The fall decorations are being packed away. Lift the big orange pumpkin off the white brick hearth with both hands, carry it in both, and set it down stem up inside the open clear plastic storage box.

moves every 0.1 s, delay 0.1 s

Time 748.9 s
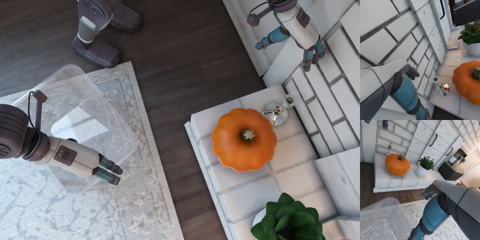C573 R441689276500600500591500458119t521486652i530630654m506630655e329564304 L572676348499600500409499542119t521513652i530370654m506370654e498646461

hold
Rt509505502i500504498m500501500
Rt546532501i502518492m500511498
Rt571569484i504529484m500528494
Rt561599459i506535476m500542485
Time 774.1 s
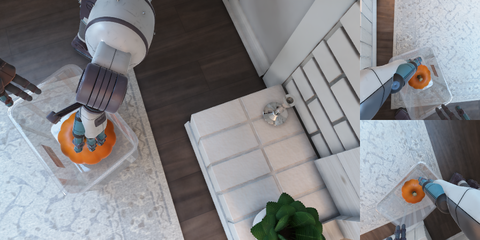C573 R403678314570553452463584539035t573628591i537677620m506689626e335592430 L425679307425552542471418549035t572372592i538322620m507311626e474643412

hold
hold
hold
hold
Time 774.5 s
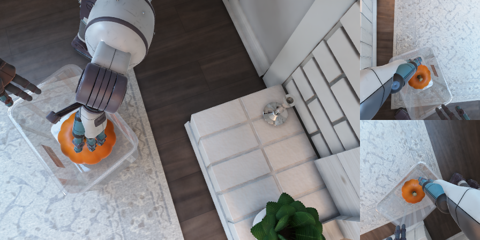C573 R403678314570553452463584539035t573628591i537677620m506689626e335592430 L425679307425552542471418549035t572372592i538322620m507311626e474643412

hold
hold
hold
hold
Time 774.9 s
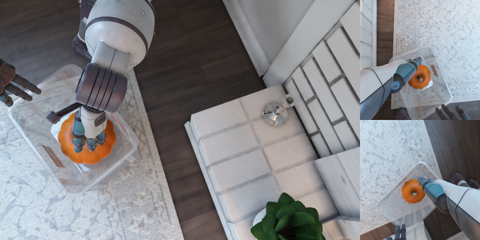C573 R403678314570553452463584539035t573628591i537677620m506689626e335592430 L425678307425552542471418549035t572372592i538322620m507311626e474643412

done
